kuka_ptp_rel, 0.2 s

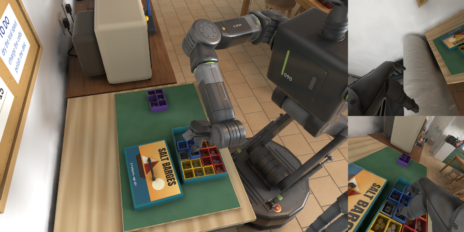R joints 110 -1 -114 80 -82 109 8, 487 -47 55, 21 -10 -97, -30 -95 3, 20, tips 16 23 124, 15 70 125, 7 45 63, -10 43 56, -22 42 51. L joints 115 77 -68 116 86 -93 38, 437 358 282, 0 0 -100, -100 0 0, 96, tips 15 12 123, 21 -106 124, 4 -106 125, -13 -107 122, -28 -104 102. Torso joints 192. Base. Camera 779 348 765, -32 -57 -76, -87 49 0

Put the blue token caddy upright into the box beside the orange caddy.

R: PTP_REL {A1 -0.59, A2 -0.27, A3 -0.17, A4 -0.47, A5 -0.41, A6 -0.22, A7 -0.01}
R: GRIP(5.1)
